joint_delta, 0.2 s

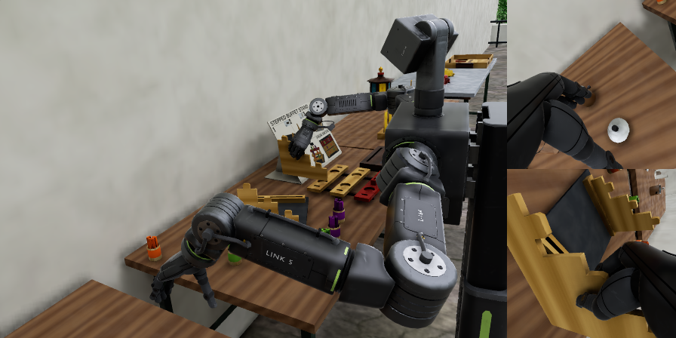R joints 85 76 -89 91 112 -58 -97, 534 -398 170, 49 -18 -85, -2 98 -22, 1, tips 14 30 104, 18 44 106, 1 43 104, -10 41 102, -23 39 92. L joints 121 106 -104 101 88 -71 -4, 401 549 251, 0 0 -100, -100 0 0, 81, tips 13 10 103, 18 -89 104, 3 -90 105, -11 -90 102, -24 -88 86. Torso joints 738. Base. Camera -9 1044 728, 43 -83 -36, -90 -42 -9

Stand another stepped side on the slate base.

R520391488428531446424499t501537478i497474485m502493496r501497499l501499499 L501500502499501497500500 T498
